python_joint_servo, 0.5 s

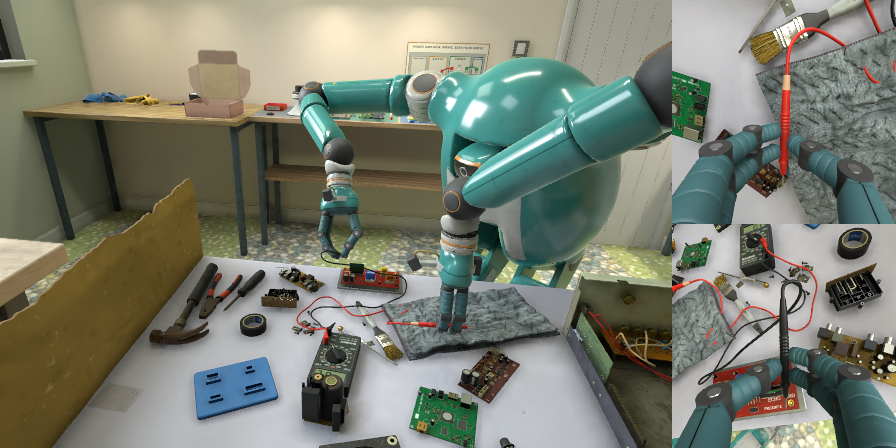R joints 74 81 -70 133 -123 43 -42, 430 -139 85, 32 47 -82, 59 -78 -22, 4, tips 0 -10 145, 12 11 146, -12 11 147. L joints 126 56 -121 123 -98 52 -42, 409 152 60, 5 4 -100, -69 -72 -6, 4, tips 0 11 145, 12 -10 146, -12 -10 147. Torso joints 399. Base. Camera 939 509 525, -55 -72 -41, -80 60 2
right.servo_j([1.288, 1.407, -1.215, 2.328, -2.153, 0.743, -0.736])
right.gripper.move(0.004)
right.move_thumb(0.000, -0.010, 0.145)
right.move_index(0.012, 0.011, 0.146)
right.move_middle(-0.012, 0.011, 0.147)
left.servo_j([2.204, 0.979, -2.120, 2.148, -1.707, 0.906, -0.735])
left.gripper.move(0.004)
left.move_thumb(0.000, 0.011, 0.145)
left.move_index(0.012, -0.010, 0.146)
left.move_middle(-0.012, -0.010, 0.147)
torso.move(0.399)
base.move(0.000, 0.000, 0.000)

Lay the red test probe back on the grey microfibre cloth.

right.servo_j([1.285, 1.404, -1.218, 2.325, -2.156, 0.742, -0.736])
right.gripper.move(0.000)
right.move_thumb(0.000, 0.005, 0.137)
right.move_index(0.012, -0.001, 0.141)
right.move_middle(-0.012, -0.001, 0.142)
left.servo_j([2.121, 0.944, -2.150, 2.067, -1.719, 0.825, -0.936])
left.gripper.move(0.000)
left.move_thumb(0.000, -0.005, 0.138)
left.move_index(0.012, 0.003, 0.141)
left.move_middle(-0.012, 0.003, 0.141)
torso.move(0.400)
